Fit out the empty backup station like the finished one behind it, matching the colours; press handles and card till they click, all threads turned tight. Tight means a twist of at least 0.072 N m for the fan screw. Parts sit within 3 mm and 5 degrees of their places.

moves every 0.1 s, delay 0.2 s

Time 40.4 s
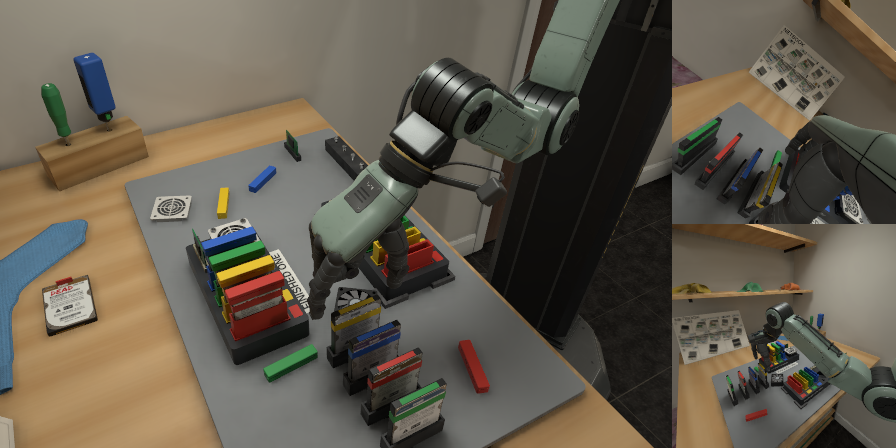C540 R507628367500600501411500454061t520502649i519611650m508553590r487549580e581608443

R500517500t499505500i500496500
R500515500t500505500i500496500
R500508500t500505500i500496500
Rt500504500i500496500
Rt500504500i500496500
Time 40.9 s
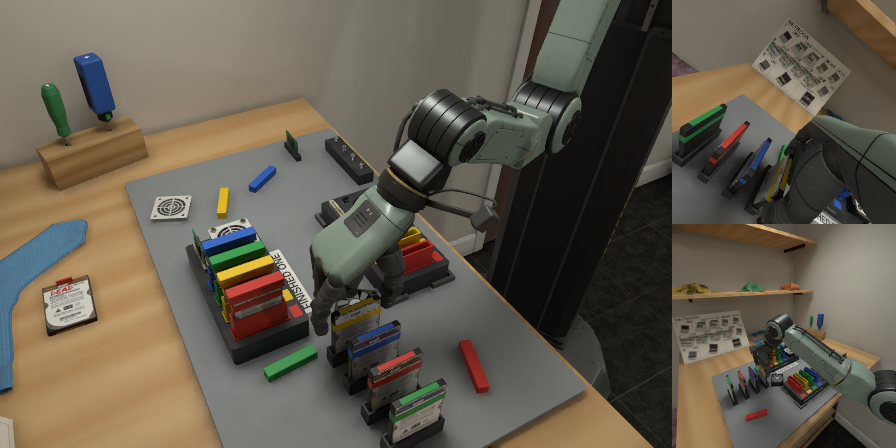C540 R507637367500600501411501454051t519509649i519605650m508553590r487549580e584609446

Rt500504500i500496500
Rt500504500i500496500
Rt500499500i500495500
R500500500t501500500i500500499
Rt501508500i501494500m500500499r500500499
Rt500517499i501487499m500499496r500500496
R500495500t500521498i502481499
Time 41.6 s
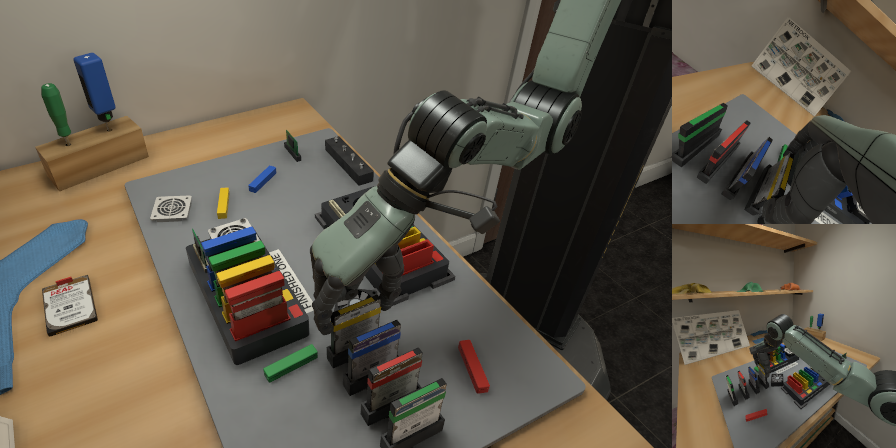C540 R506637367500600501411500454045t520512649i519599650m508553590r487549580e584609446

R500490500m500500496r500500496
R500482500t501521498i502479498m500500496r500500497
R501474502m500500496r500500497
R503463508499500500500t502521497m500500496r500501497
R505456518497500499500
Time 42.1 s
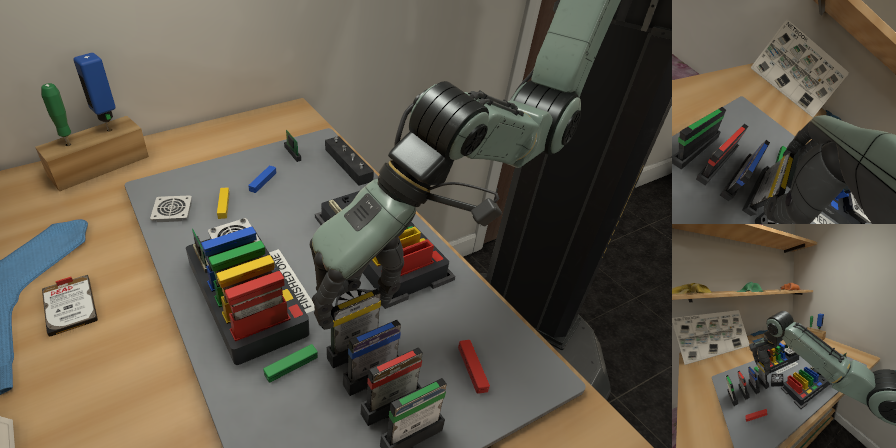C540 R507632367500600501411500454041t519515649i520598650m508552584r487549575e583609445

R510459535495500497500m500500496r500501497
R515468550494500496500
R518481560493500495500m500500497r500501497
R520492563492500494500m500501498
R520504561493500494500
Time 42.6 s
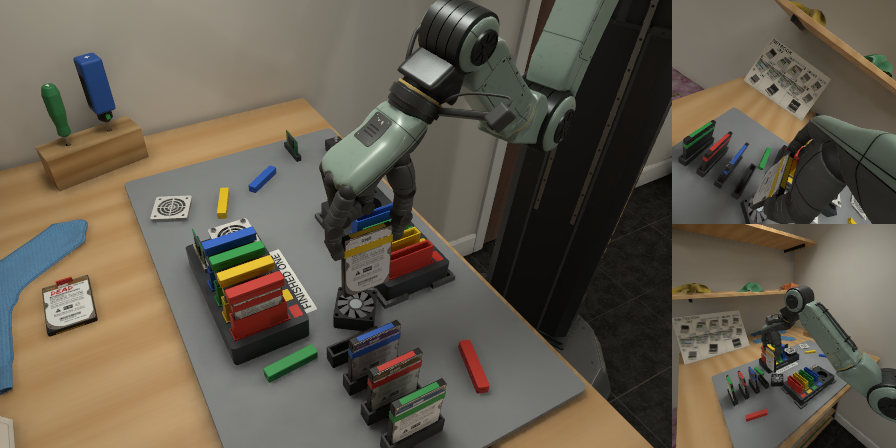C540 R511612381502600493411499454041t519515649i519598650m508552578r487550570e582610449

R517511554494500495500m500502499r500501499
R512515538496500496500
R507515521498500498500
R503510509499500499500
hold
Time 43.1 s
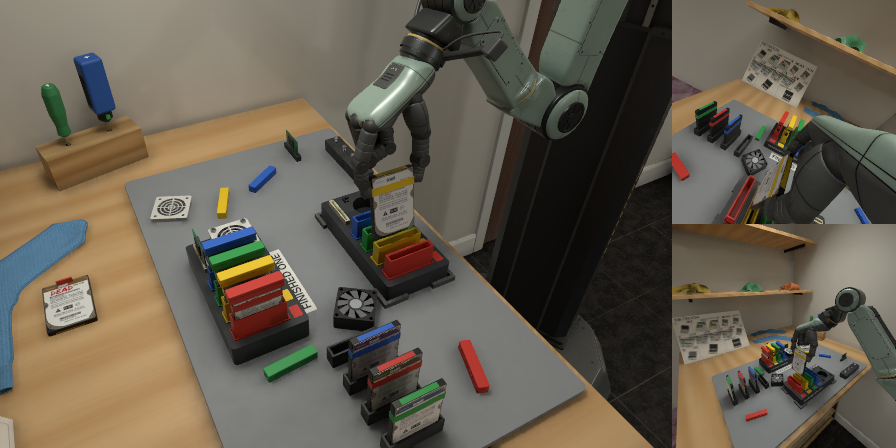C540 R520614410510597480411500454042t519515649i519598650m508554576r487551568e596616469

hold
hold
R501504501499500499500
R502507502498499499500
R502507502498499500500
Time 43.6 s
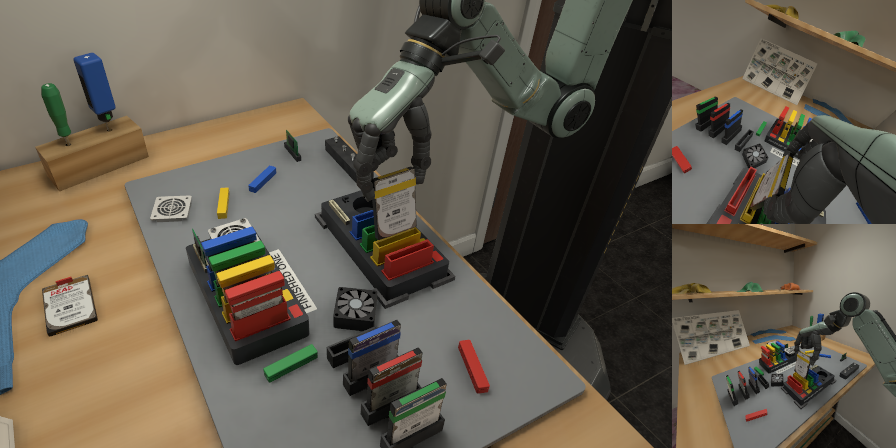C540 R521616412511597479411500454042t519515649i519598650m508554576r487552568e599616471

R500504501
R499502501
R500501500502500501500
R502501496506500503500
R505503490511500506500
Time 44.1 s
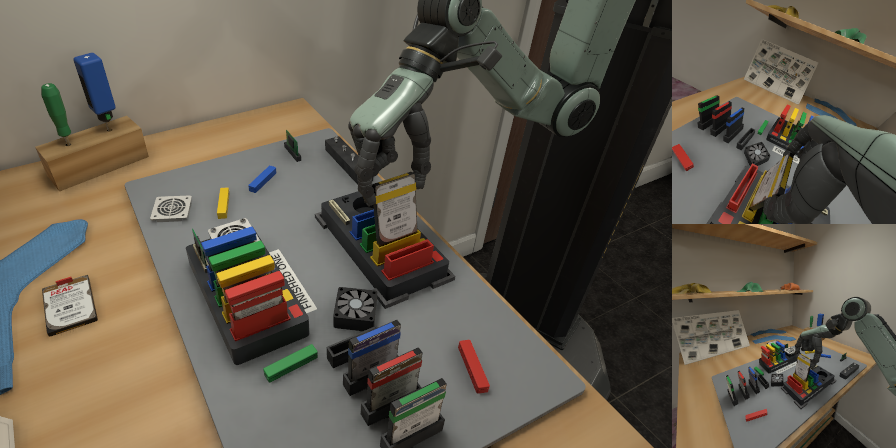C540 R522619413512597477411500454042t519515649i519598650m508554576r487552568e602617472

R507507487513500507500
R507511487512500507500
R504517492508500504500
R502521498
R500520501
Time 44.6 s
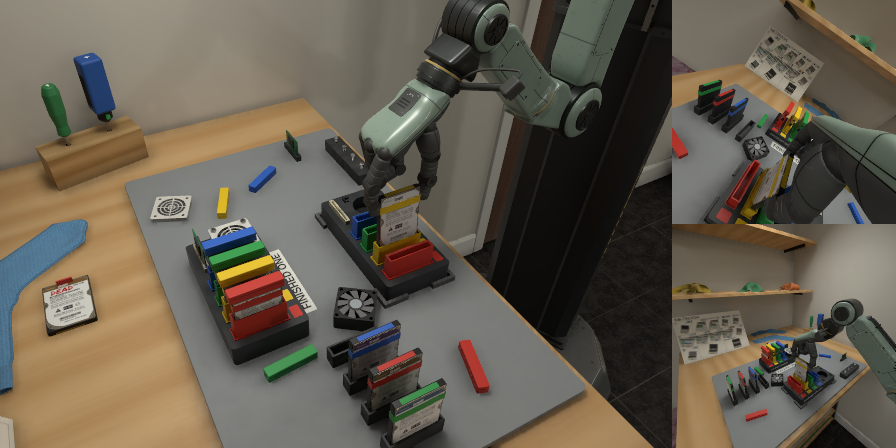C540 R524623409502600495411500454042t519515649i519598650m508554576r487552568e603617471

R500517501
R500511500
R501507500
hold
R500500500
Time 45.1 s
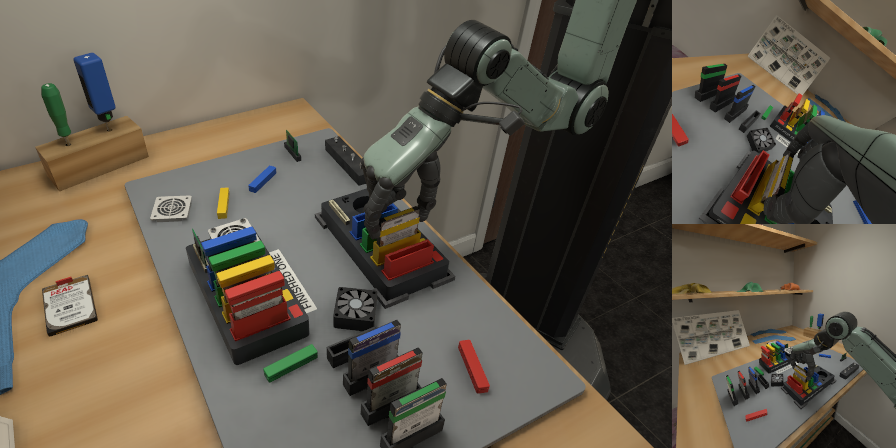C540 R524632408501600498411500453042t519515649i519598650m508554576r487552568e607617474

hold
hold
R500500500t501510499i501490499
R500501500t500499500i500499500
Ri500501500
hold
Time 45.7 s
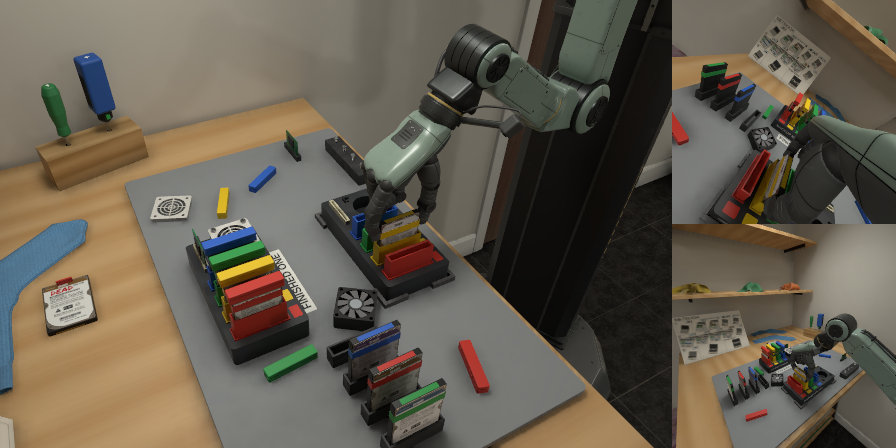C540 R524633408501600498411500453043t519515649i519599650m508554576r487552568e608617474

Rt500501500i500501500
R500499500t500499500i500501500
R500496500t500495500i500505500m500500501r500500501
R500490500t500490500i500509500m500499506r500498505
R499483498t500489500i500510500m500498509r500499506
R498478492t500490500i500510500m500498509r500499506
R494477475i500505500m500500507r500499506
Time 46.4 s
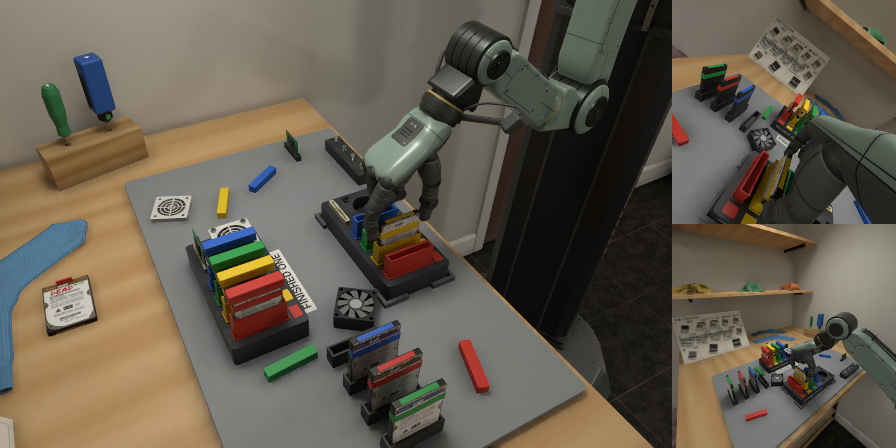C540 R524631408501600498411500453052t519509649i519605650m508554578r487551569e607617473

R490479458501500500500m500500504r500499505
R488486446m500500503r500499504
R487492441501500500500
R487498441501500501500m500500501
R487502442501500501500
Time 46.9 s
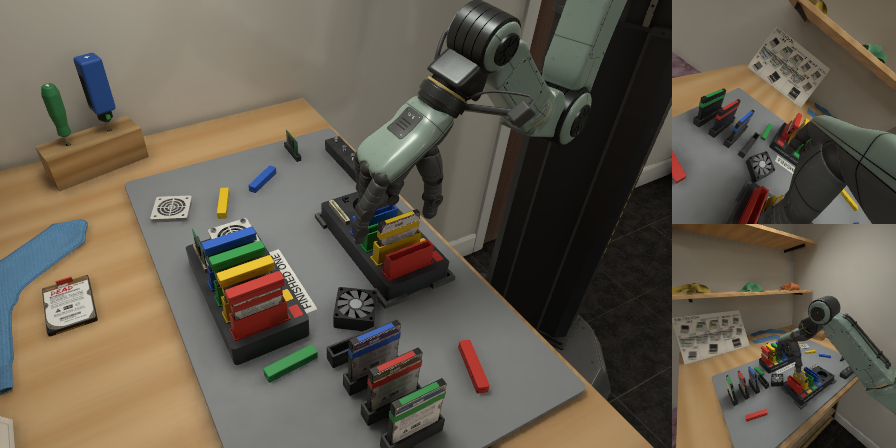C540 R520621392501600499411500454066t519498649i519614650m508552589r487549578e593614459

R488507446
R489510452
R492513467
R495512482
R498508494
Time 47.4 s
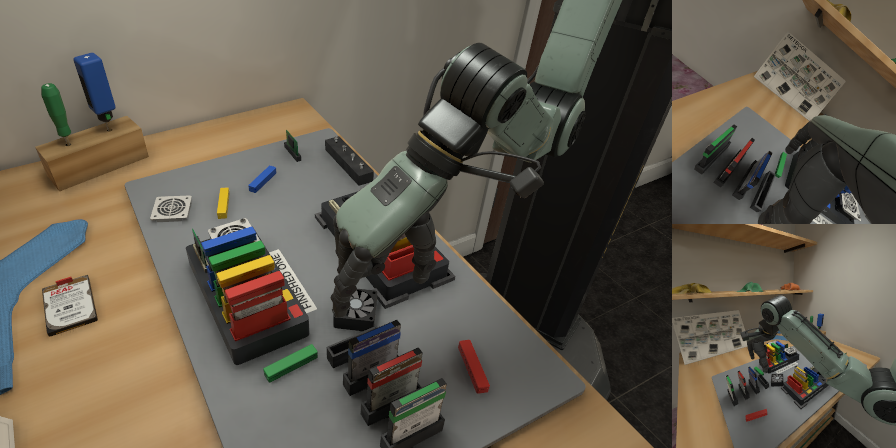C540 R513622362501600501411501454066t519498649i519614650m508552590r487549579e582606439

R500503499500500501500
R500501501
hold
hold
hold
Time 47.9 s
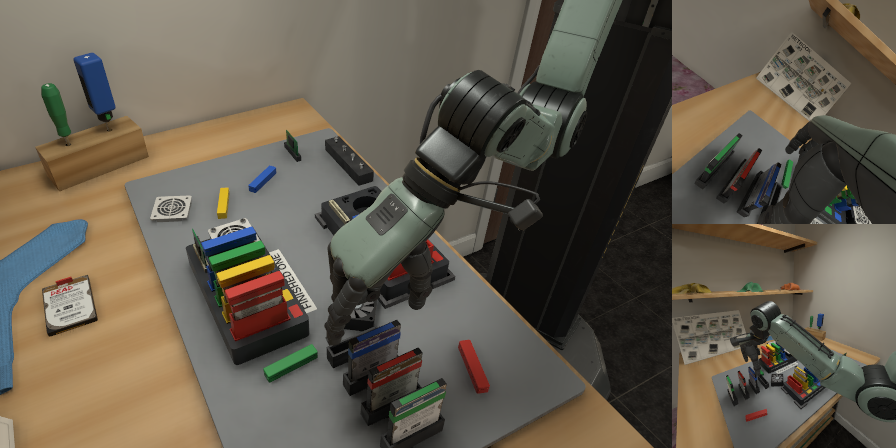C540 R512626357500600502411501454066t519498649i519614650m508552590r487549579e582605437

R500506501499500500500t500503500i500497500
R500513500t500505500i500496500
R500518500i500496500
R500519500t500504500i500496500
R500517500t500504500i500496500
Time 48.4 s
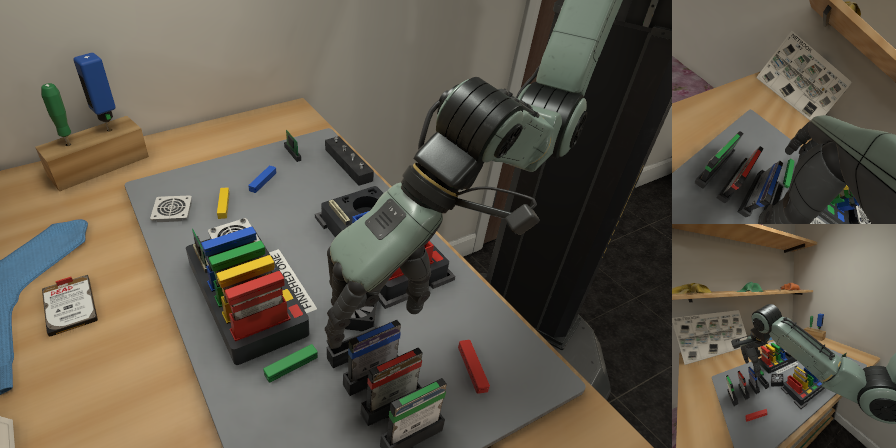C540 R512630357500600501411500454060t519502649i519611650m508552590r487549579e583606439

R500514500t500504500i500496500
R501508500t500504500i500496500
Rt500504500i500496500
R500500500t500504500i500496500
Rt500504500i500496500
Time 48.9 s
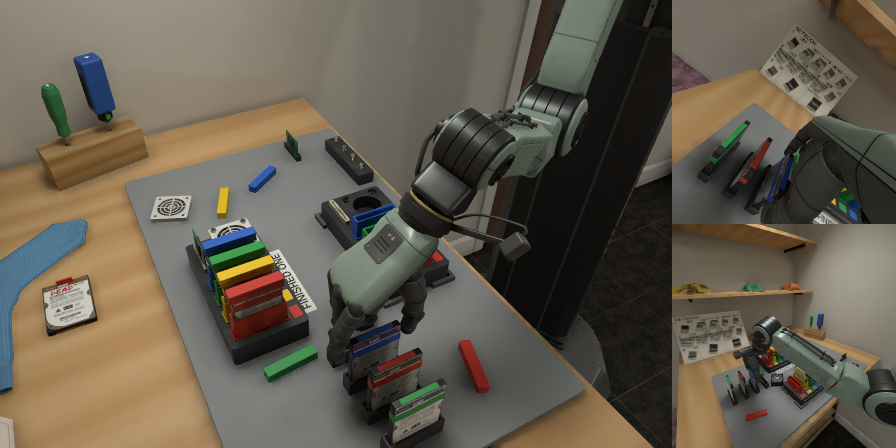C540 R512637357500600501411500454052t519508649i519605650m508552590r487549579e584607440

Rt500504500i500496500
Rt500504500i500496500
Rt500504500i500495500
Rt500501500i500499500
R500499500t501507500i501493500m500500498r500500499
R500495500t501515499i502486499m500500496r500500496
R500490500t501520498i502481498
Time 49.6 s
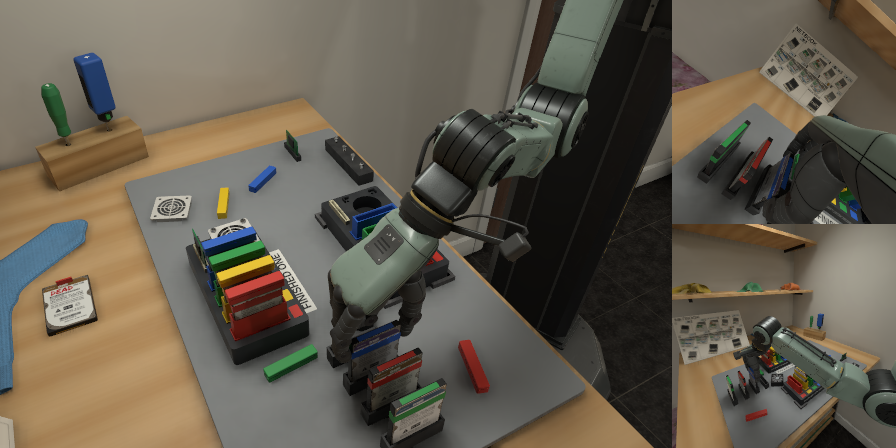C540 R512637357500600501411500454044t519512649i519599650m508552590r487549579e584607440

R500482500m500500496r500500496
R500474502t501521497i502479497m500500496r500500497
R500463507m500500496r500500497
R500454515499501499500m500500496r500501497
R500454531497500498500t501520498m500500496r500501497
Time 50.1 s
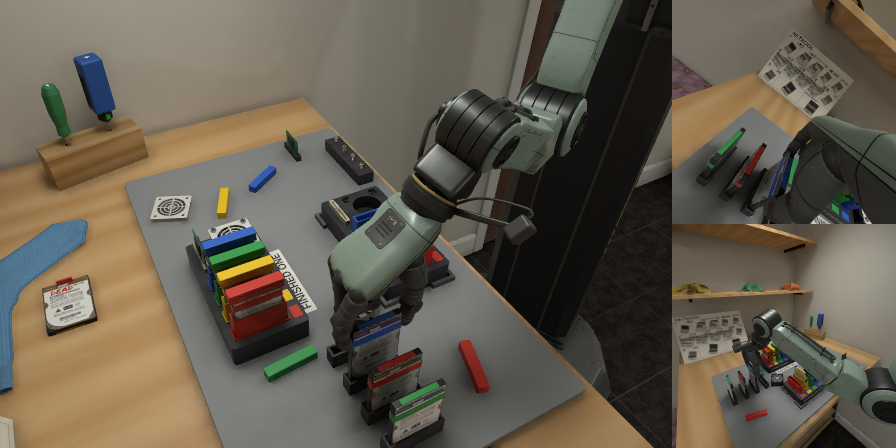C540 R512629357500600501411500454041t520515649i520598650m508552584r487549574e583606439

R501460547496500498500
R501471558496500497500i502480498m500500497r500501497
R501481563495500496500
R501491566495500496500m500501498r500501498
R501497566495500497500
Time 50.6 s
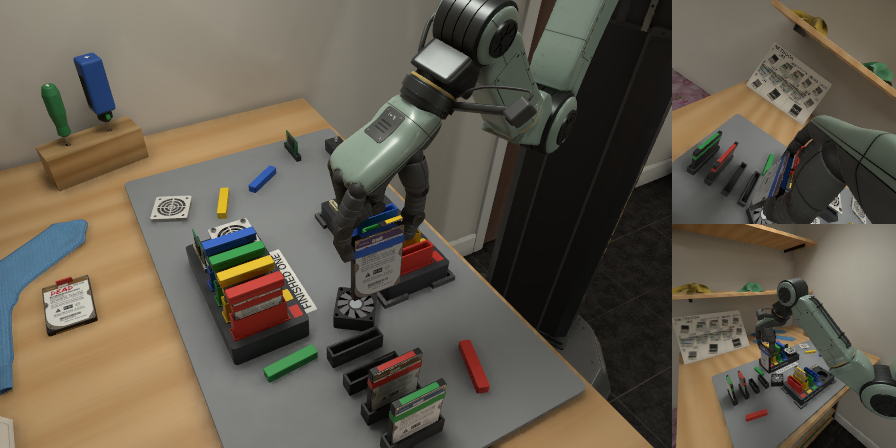C540 R513608376502600494411499454042t520514649i520597650m508552578r487550570e580608444

R501503562496500497500
R501508559496500496500
R501514556496500496500
R501520554496500497500
R501521541497500498500
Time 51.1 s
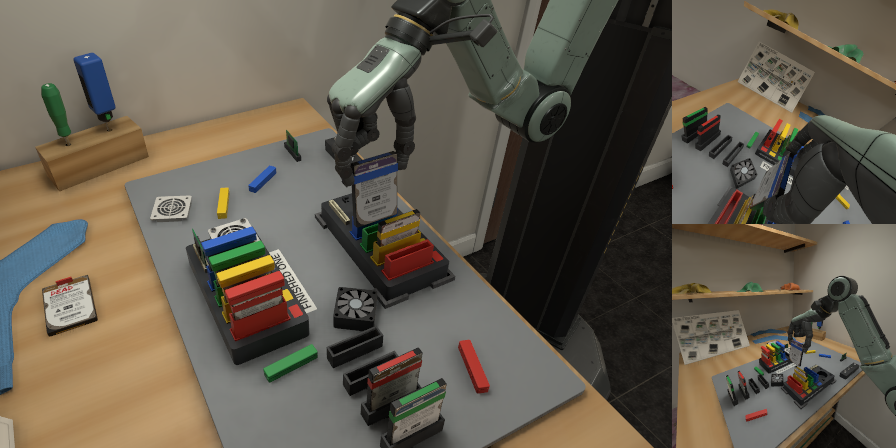C540 R513607409508598484411500454042t519514649i520597650m508553576r487551568e586614463

R501519523
R500513509
R500506502
R500501500500500500500
hold
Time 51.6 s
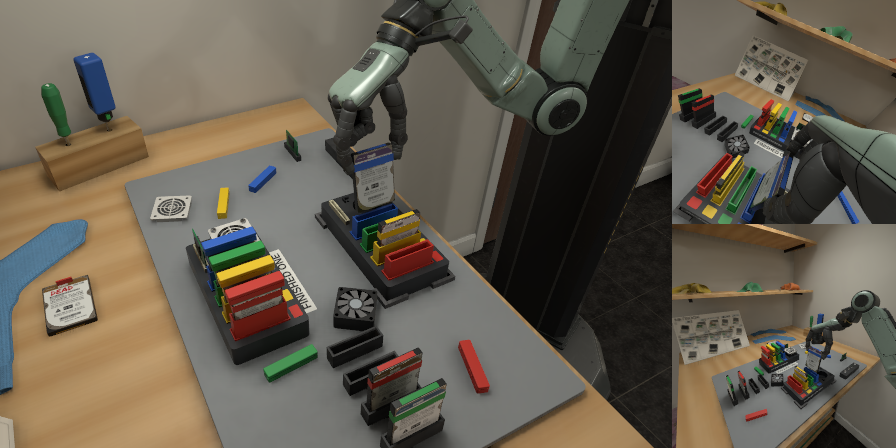C540 R514616427511597479411500454042t519514649i520597650m508553576r487551568e597616472

hold
R500503500
R500507500498501499500
R501507501
R500504501
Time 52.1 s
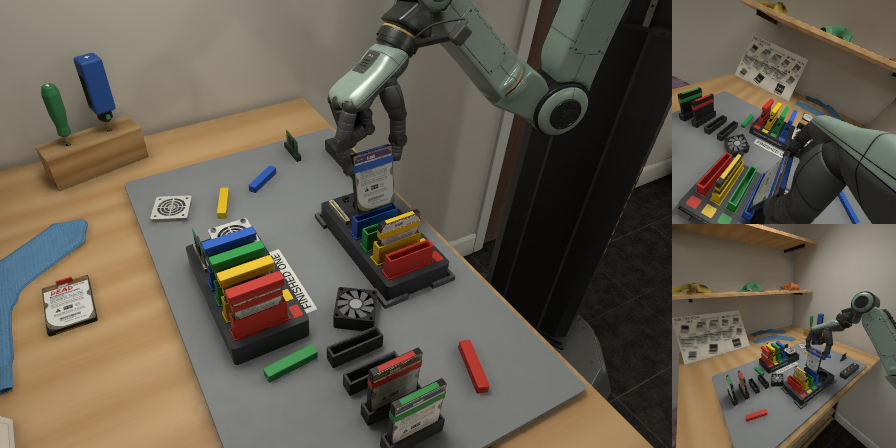C540 R514617428511597479411500454042t519514649i520597650m508553576r487551568e598616473

R500502501
R500501501501500501500
R501501497505500502500
R504502491509500505500
R506506488512500507500
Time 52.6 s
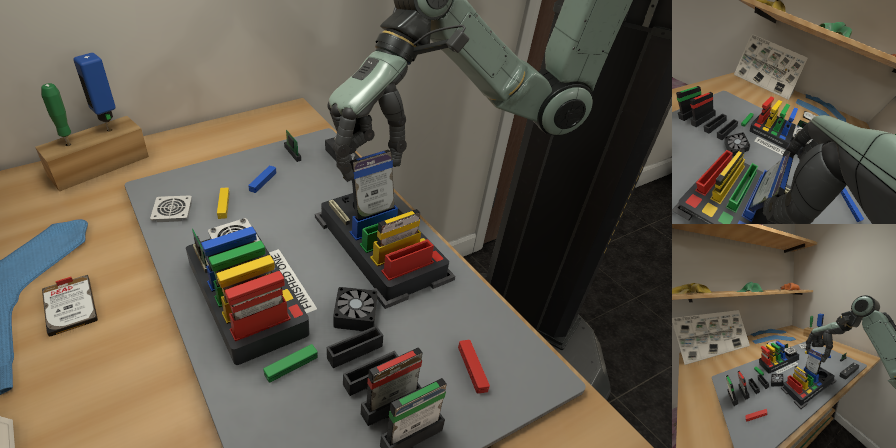C540 R514619428511597478411500454042t519514649i520597650m508553576r487551568e600616473

R508510487513500507500
R505515491510500505500
R502520496t502521498m500501499r500501499
R500521500
R500518501
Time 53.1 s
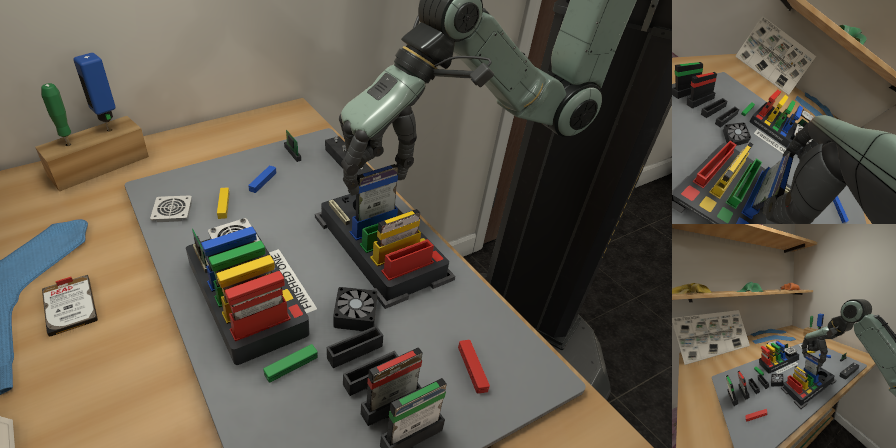C540 R516624423501600497411500454042t519514649i520597650m508553576r487551568e604617473

R500514500
R500508500
R500503500
hold
hold
